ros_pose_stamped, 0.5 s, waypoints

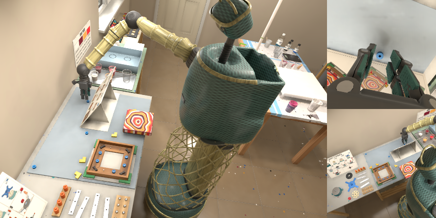R 769 -462 872, 0 1 -100, -26 -97 -1, 35. Base. Camera 627 905 2067, -25 -69 -68, -97 19 16
pose: {position: {x: 0.7694, y: -0.4624, z: 0.8719}, orientation: {x: -0.991, y: 0.132, z: 0.002, w: 0.005}}
gripper: {position: 0.0353}
base: {forward: 0.0000, left: 0.0000, turn_left: 0.000}

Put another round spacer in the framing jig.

pose: {position: {x: 0.7727, y: -0.4616, z: 0.8297}, orientation: {x: -0.991, y: 0.133, z: 0.006, w: 0.002}}
base: {forward: -0.0001, left: 0.0000, turn_left: 0.000}
